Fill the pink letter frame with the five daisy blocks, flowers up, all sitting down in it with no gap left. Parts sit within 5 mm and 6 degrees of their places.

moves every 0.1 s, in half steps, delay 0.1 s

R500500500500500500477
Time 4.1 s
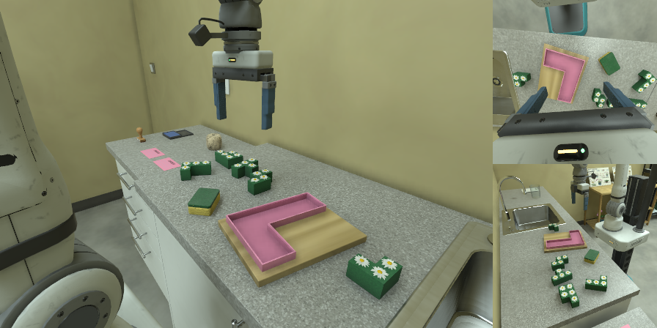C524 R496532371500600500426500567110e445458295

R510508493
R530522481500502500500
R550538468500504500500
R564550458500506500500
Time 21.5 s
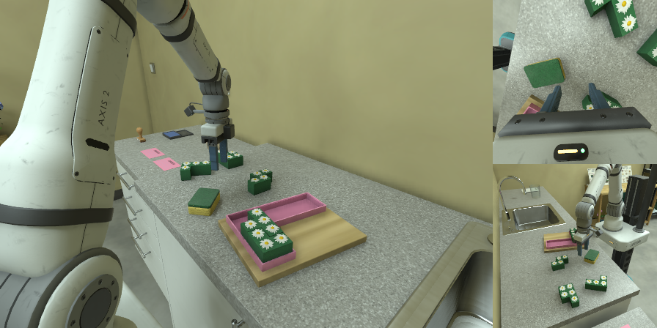C524 R477576422500600499530501595053e457471344

R461502589500464500500
R461504589500464500500
R461510587502466501500
R466522578502476501500
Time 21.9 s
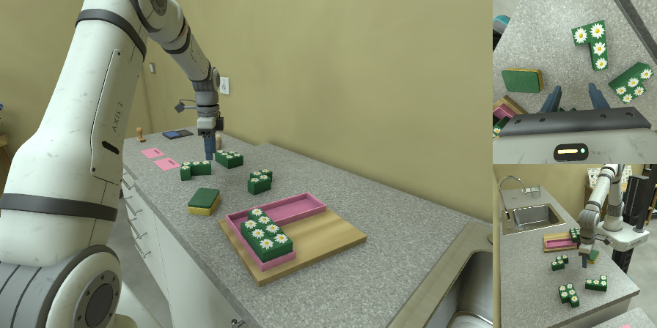C524 R469576442501600499502501600053e455481358

R472530563502486501500
R483532537
R494526515
R499514504
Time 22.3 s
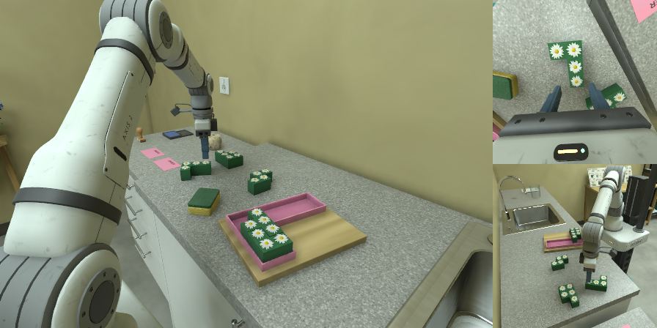C524 R463582455500600500490500599053e453491368

hold
hold
hold
hold
R501514498
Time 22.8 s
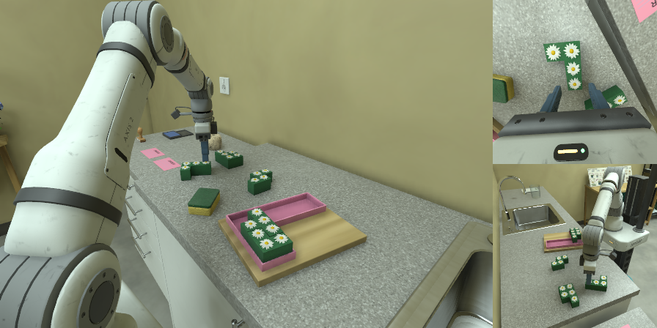C524 R463584456500600500490500599053e453492369

R499530498
R499538498
R500536500500500500489
R500528500
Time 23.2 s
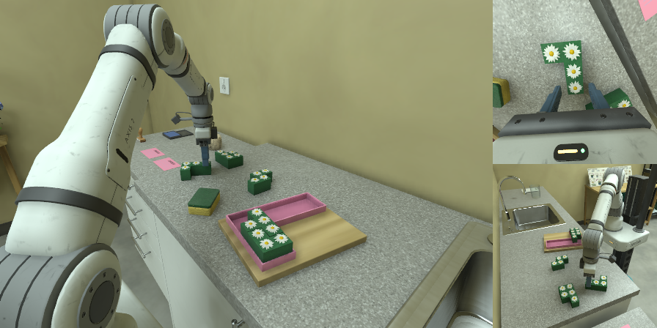C524 R463589455500600500490500599053e453493371

R500518500
R500508500
hold
hold
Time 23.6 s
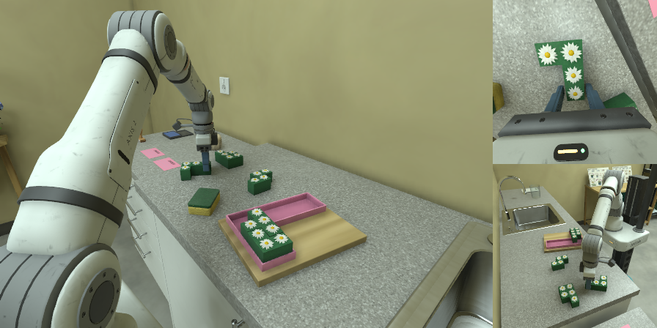C524 R463594456500600500490500599042e453495372

R500500500500500500484
hold
hold
hold
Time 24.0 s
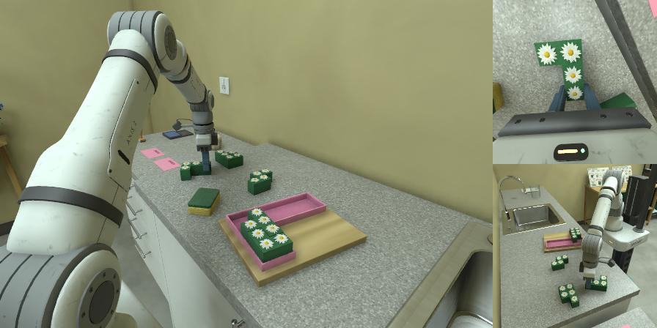C524 R463594456500600500490500599032e453495372

hold
hold
R501472498500500500495
R501442496
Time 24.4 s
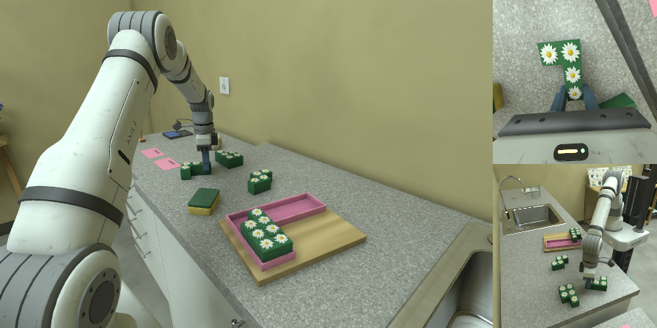C524 R463594456500600500490500599029e453495372

R509416482
R520410466499498502500
R534424443499492502500
R547450422500488500500
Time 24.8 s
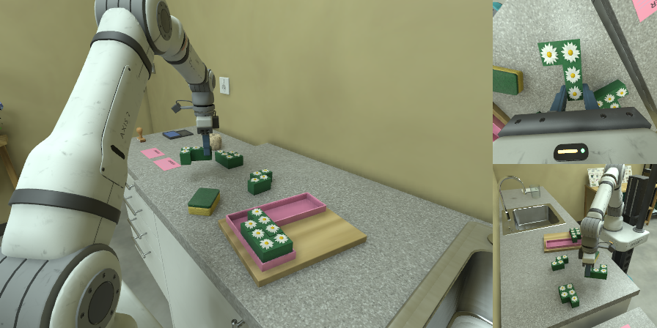C524 R466576450500600500488500599029e453487365

R554472411498488499500
R557488408498486499500
R557498408498486499500
R557498406500486500500
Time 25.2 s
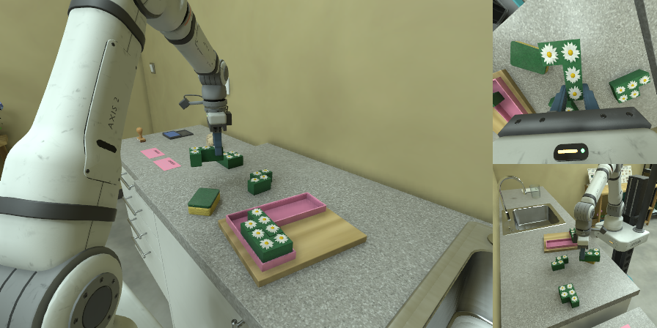C524 R478571431500600500478500598029e457475350

R557498406500486500500
R555498405498486499500
R555500407498486499500
R557500408498486499500
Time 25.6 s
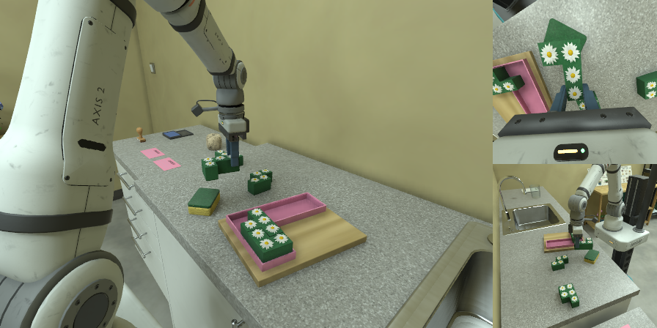C524 R490571410500600500468500595029e460468336

R557498408500486500500
R554498409500488500500
R550504418498490499500
R542512431498494499500
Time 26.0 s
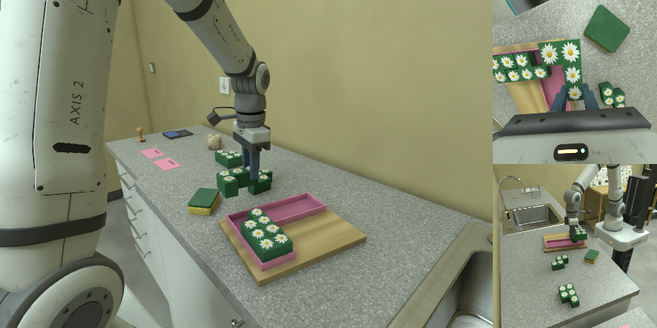C524 R502571390500600501458499591029e461463323

R526520459
R511522482
R503514497
hold
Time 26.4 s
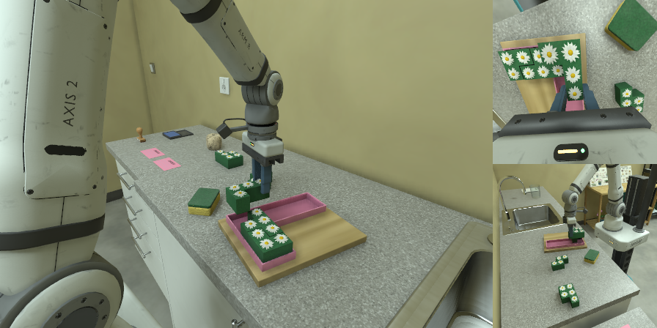C524 R507576382500600500457500590029e463463320

hold
R500500500499498502500
R500500500
hold
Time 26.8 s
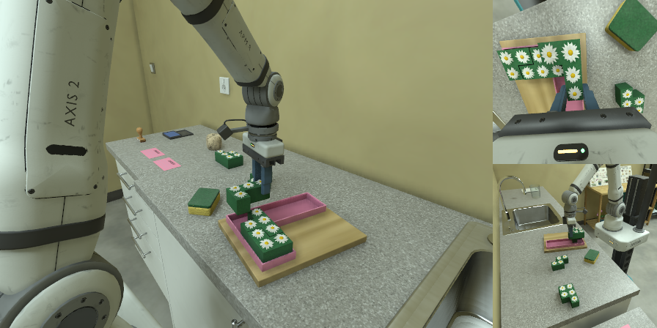C524 R507576382500600500456500590029e463463320

R498500499
R499510502
R501520502
R502528501
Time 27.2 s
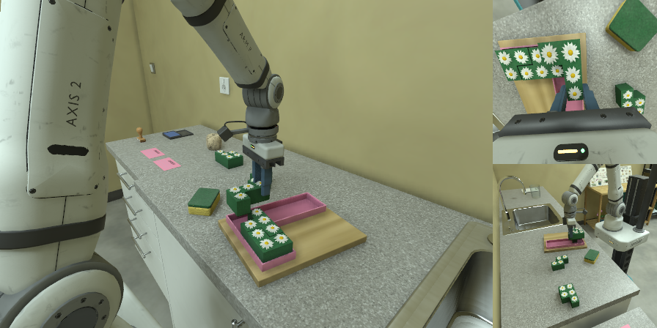C524 R507577382500600500456500590029e463463321

R502532499
R504532499
R504530499
R502528499
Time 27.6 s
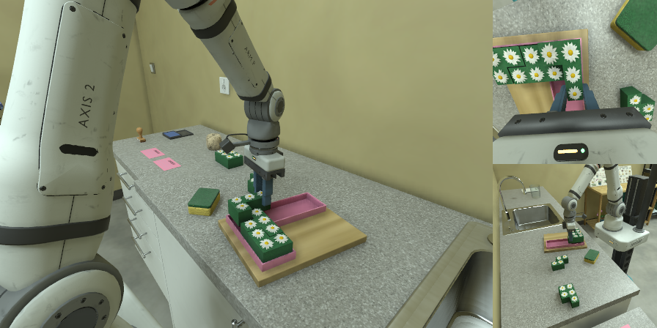C524 R508584382500600500456500590029e466465325

R501524498
R500516500
R500508500500500500515
hold
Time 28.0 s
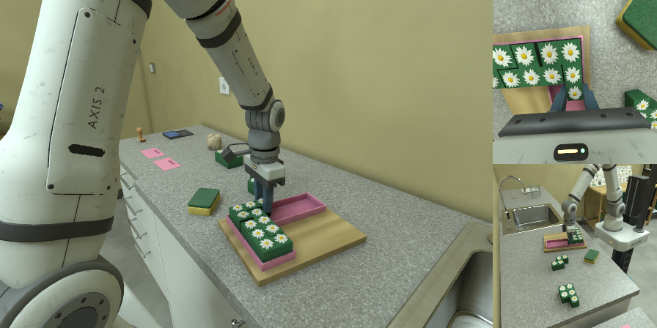C524 R508589382500600500456500590029e468466328

hold
hold
hold
hold
R500476500
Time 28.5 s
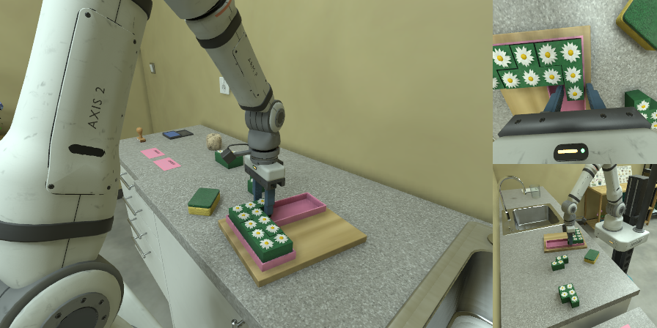C524 R508589382500600500456500590044e468466328

R499452504
R501440527500498500500
R501446556500494500540
R502466582500492500540
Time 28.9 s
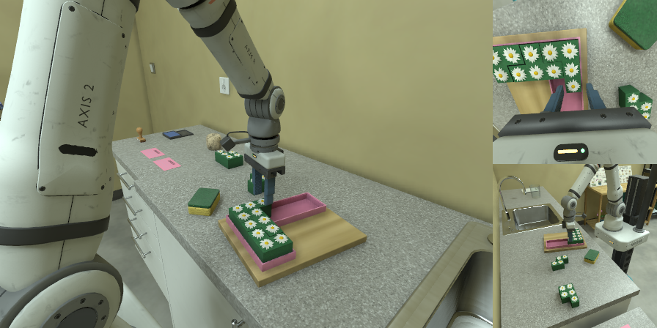C524 R508581385500600500455500590044e466465325

R501484592500490500540
R502494596500490500540
R502500596500490500534
R502506596500490500500
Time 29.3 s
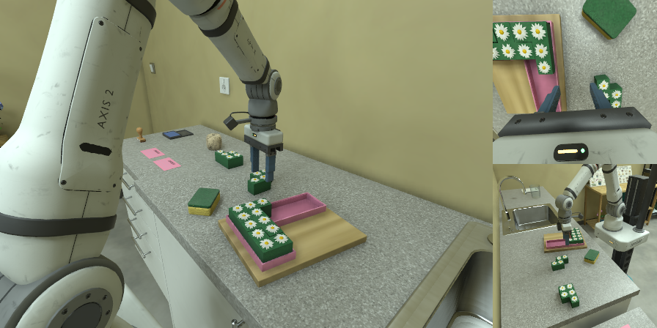C524 R508576404500600500449500586062e468469335

R501512594502492501500
R502522582502492501500
R501530563
R502530538501496498500
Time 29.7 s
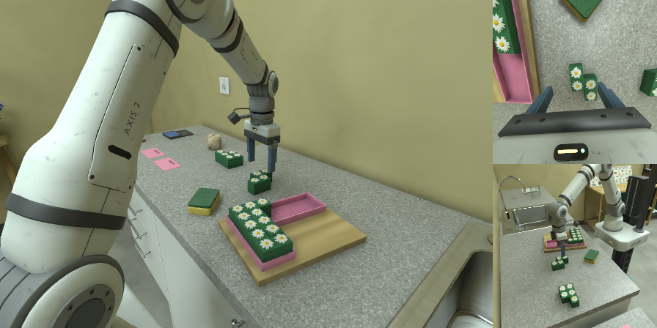C524 R509579424500600499444500583087e472478349

R500526516
R499514502502500501500
hold
hold
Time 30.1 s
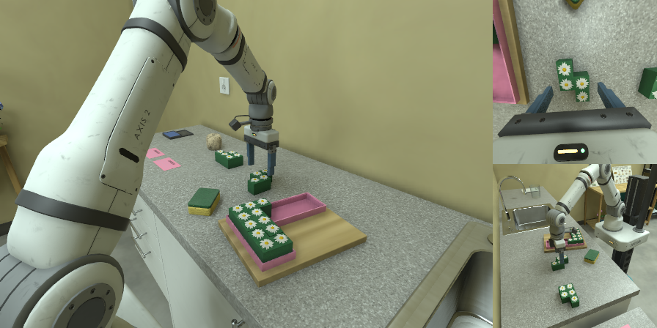C524 R509584429500600500442500582087e473483355

hold
R500514500
R502530499500502500500
R502538499
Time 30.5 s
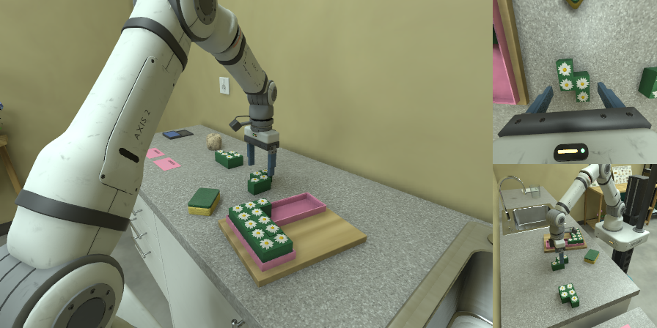C524 R509585429500600500442500582087e473483355

R501536498500502500489
R500528500
R500518500
R500510500
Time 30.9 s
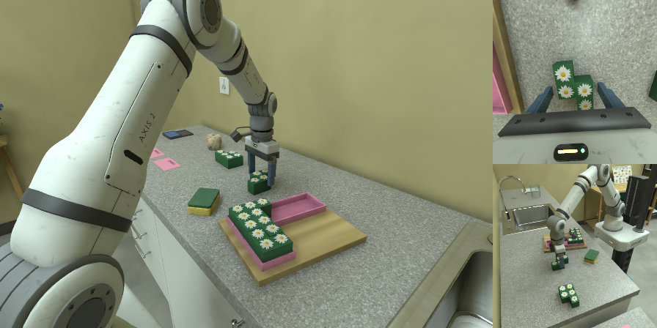C524 R510593429500600500444500583085e475486357

hold
hold
R500498500500500500482
hold
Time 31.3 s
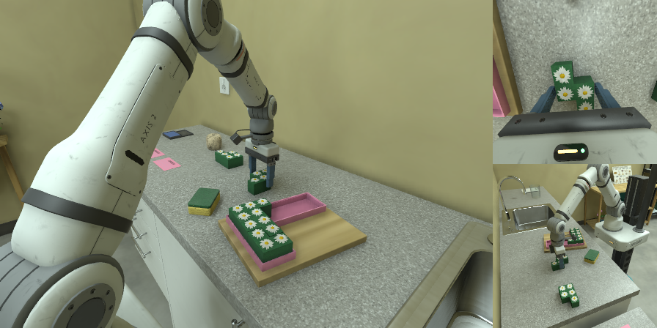C524 R510594429500600500444500583076e475486358

hold
hold
hold
hold
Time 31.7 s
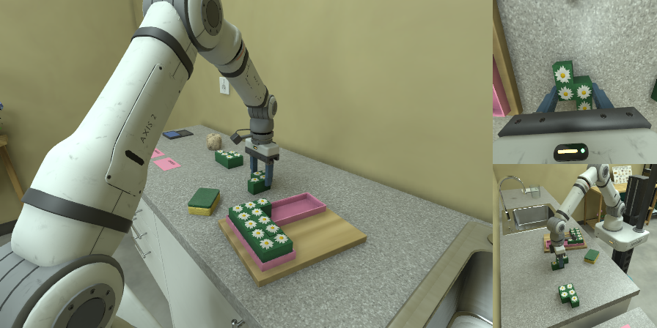C524 R510594429500600500444500583061e475486358

R498474499500500500496
R499444496
R503418480
R508410463500502500500
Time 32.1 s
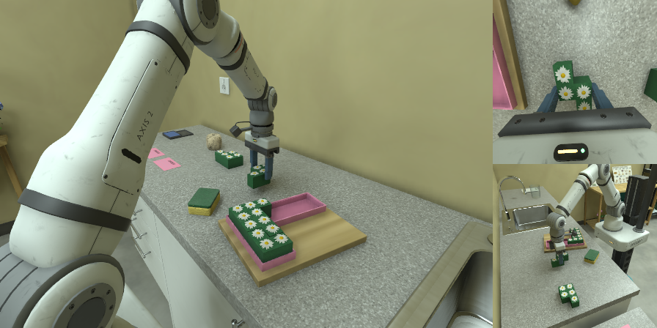C524 R509586428500600500444500583060e474484356

R513424437500506500500
R517448416500510500500
R520472400500510500500
R521488396498510499500
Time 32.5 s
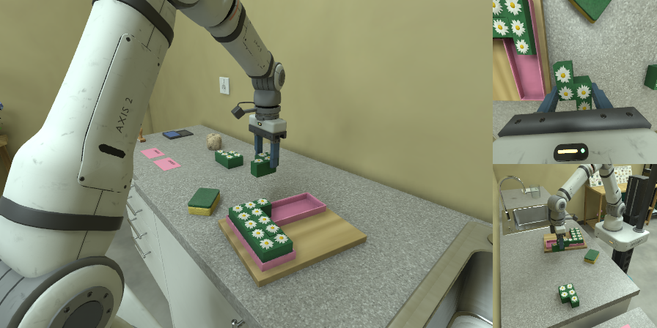C524 R513572413500600501448499585060e471474342

R521496396498510499500
R520500398500508500500
R517506407500508500500
R515512423498506499500
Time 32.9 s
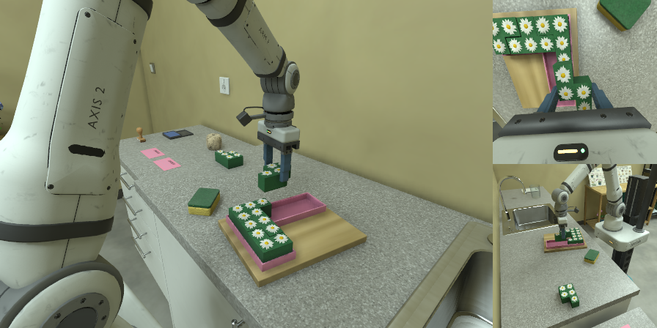C524 R517571390500600501454499589060e469466327

R510520455498504499500
R505522481
R502514494
hold
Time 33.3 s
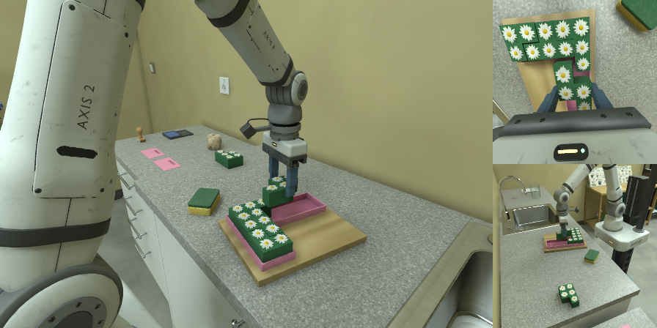C524 R519576382500600500456500590060e468465323

hold
hold
R499508502
R498520501499500502500
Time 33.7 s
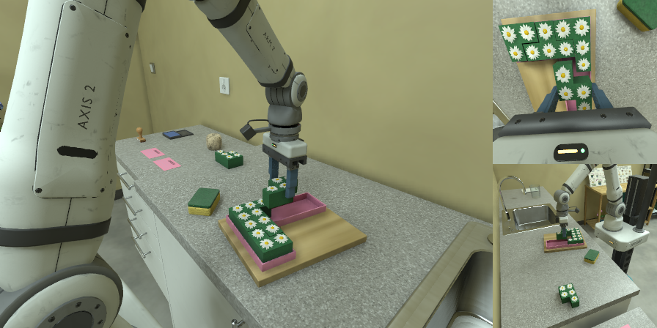C524 R519576382500600500456500590060e469465323

R497528503
R497532503
R496532501
R496530501
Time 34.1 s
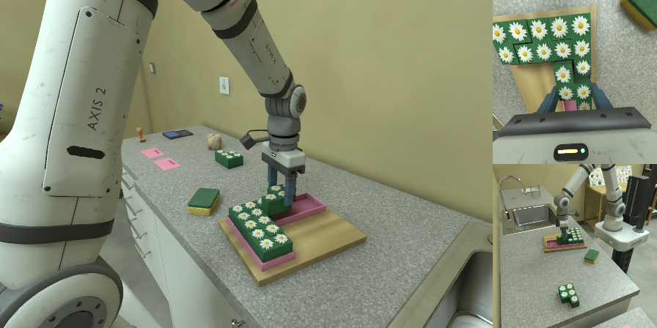C524 R518582382499600500456500590060e471466326

R496528499
R498524499
R500516500
R500508500500500500518
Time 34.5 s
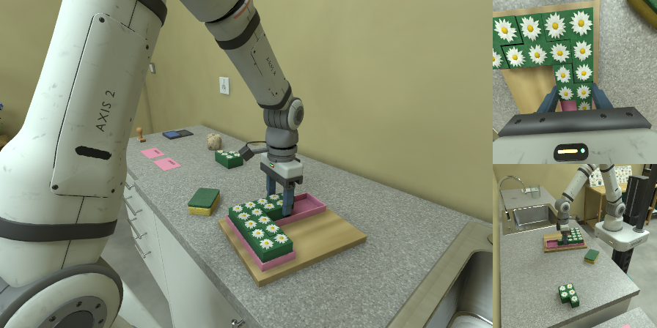C524 R517588382499600500456500590060e473468329

hold
R500500500
hold
hold
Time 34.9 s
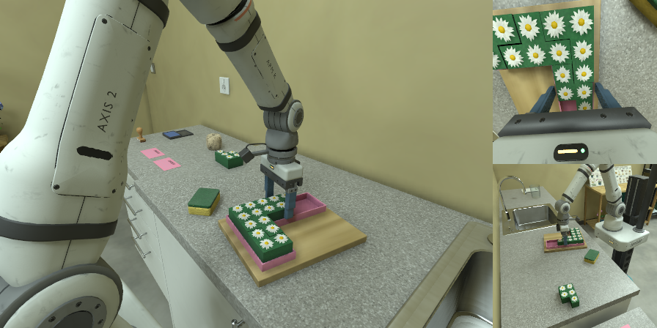C524 R517589382499600500456500590078e473468329

hold
R500472500
R496444505500502500500
R486438534502512501500
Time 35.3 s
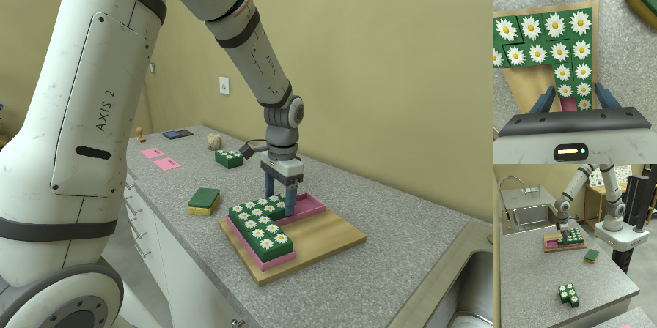C524 R518585383499600500457500590078e473468328

R475448566501526502509
R467470588501536502500
R464488594503544503500
R462496598505546505500
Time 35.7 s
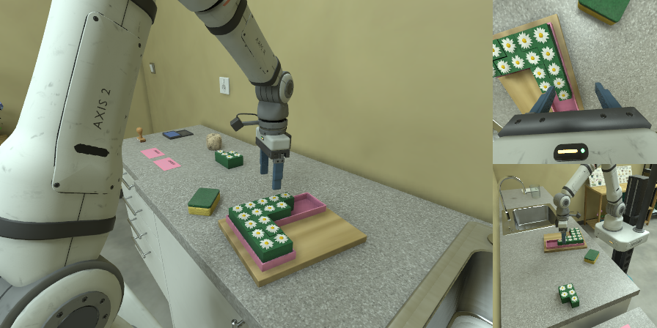C524 R512576397498600501477498597082e469467330

R464500598505546505500
R464502598505546505500
R462500598505548505500
R462498598505548505500
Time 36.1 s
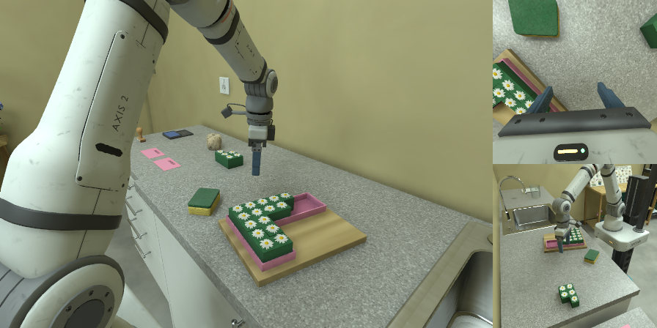C524 R504576419496600505512495599087e469473341

R462500598502546507500
R462500598502546507500
R464500598504546507500
R465500596504546507500
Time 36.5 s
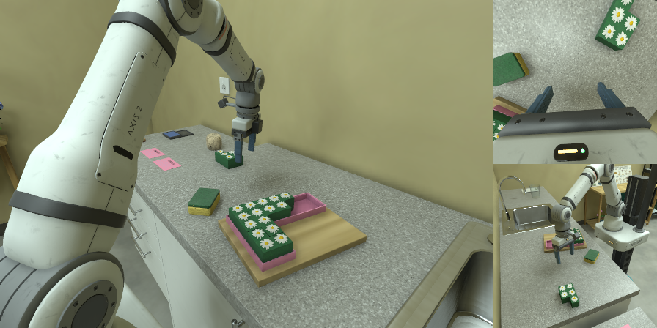C524 R496576441493599509546495588087e468481354

R465500596502546509500
R464504598502546509500
R463510596502544509500
R468520585502532507500
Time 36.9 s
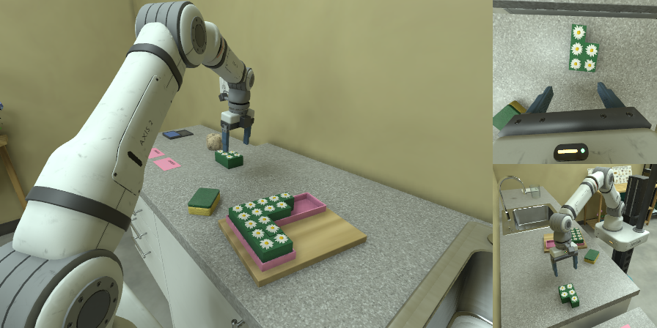C524 R488576462491599512574498567087e467492367

R475528568501520502500
R484530541501510502500
R493526519
R501514504
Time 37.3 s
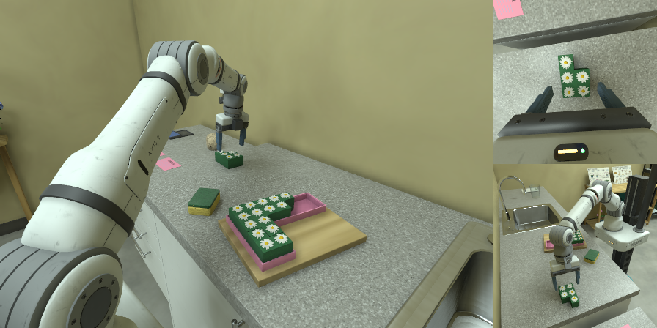C524 R483582475490599514583501556087e466506378

hold
hold
R500498500
hold
R498502499
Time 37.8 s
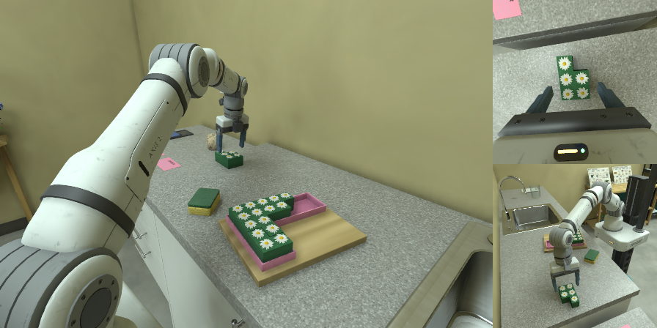C524 R484583475490598514583500556087e466507378

R499514498
R501528498
R501538498
R501538498500502500489
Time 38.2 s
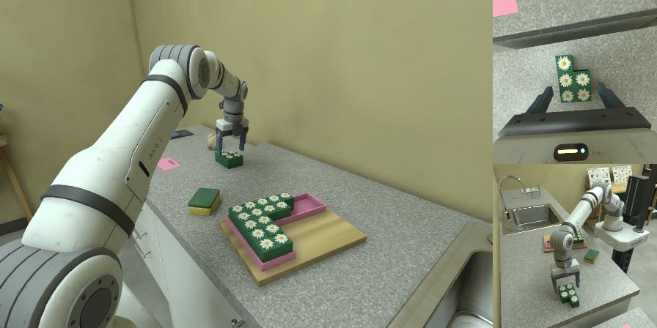C524 R484588475490598514582500557087e466508379

R501528498
R500518500
hold
hold
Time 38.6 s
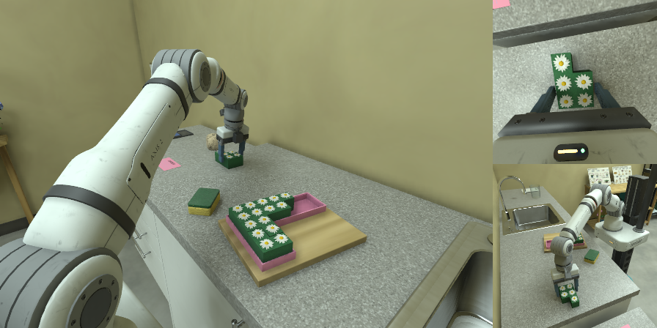C524 R484594475490598514583500556076e467510380

R500498500501500498482
hold
hold
hold
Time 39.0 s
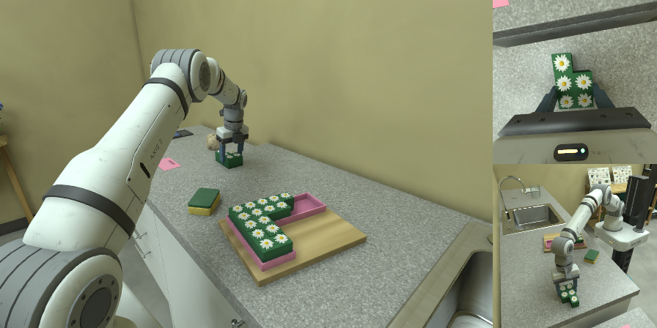C524 R484593475491598515583500556063e466510380

hold
hold
R500474500
R501446496500500500496
R508420486500498500500
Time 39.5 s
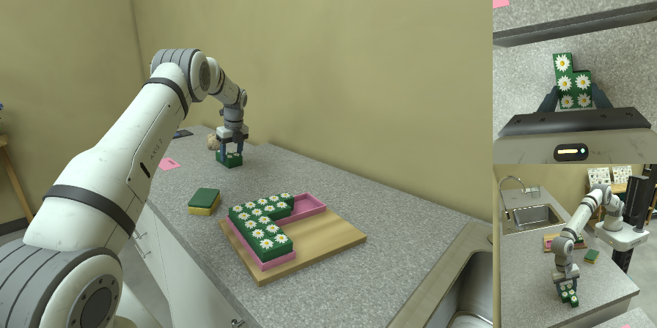C524 R484592475491599514583500556061e466509379

R519412470500492500500
R532426451499480502500
R542448431499466502500
R549470422500458500500
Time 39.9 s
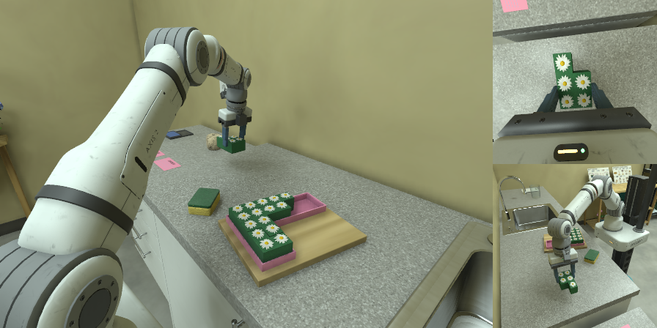C524 R488575468489598514578500562060e468499373

R552484419500456500500
R552494417498456499500
R553498415498454499500
R553500415500454500500
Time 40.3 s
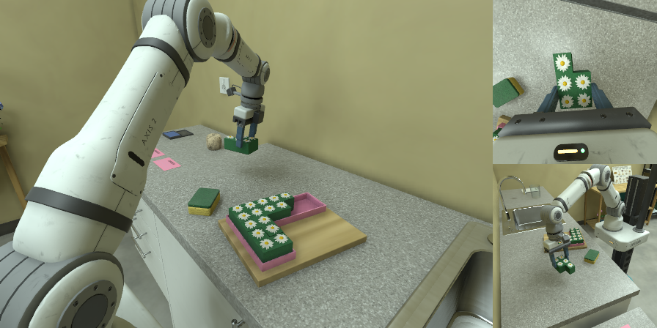C524 R499571451485598510554500584060e472489362

R555498416500456500500
R554498417498456499500
R552498417498454499500
R552500417500454500500
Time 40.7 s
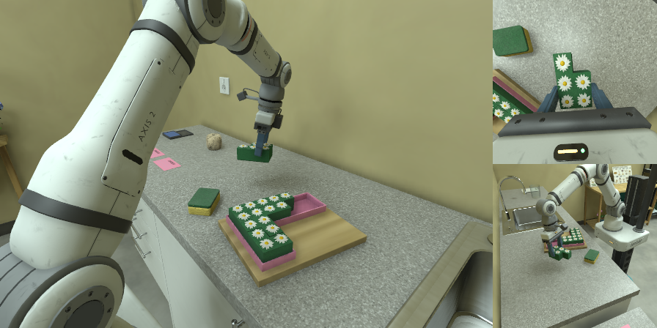C524 R510571432483598504523500597060e477483353

R555498416500456500500
R555498416498456499500
R554498417498454499500
R554500417500454500500
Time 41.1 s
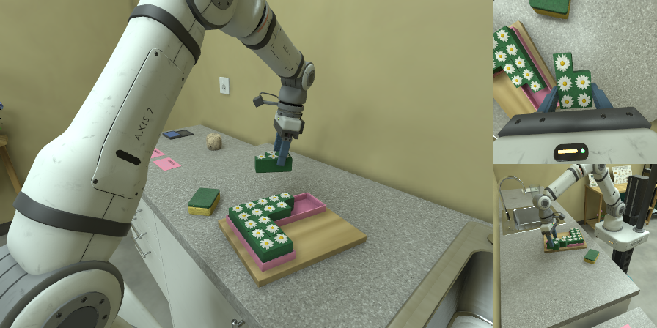C524 R522571414483598498489500599060e481479345

R554500417500458500500
R548504424498468499500
R540510437498482499500
R525516461500492500500
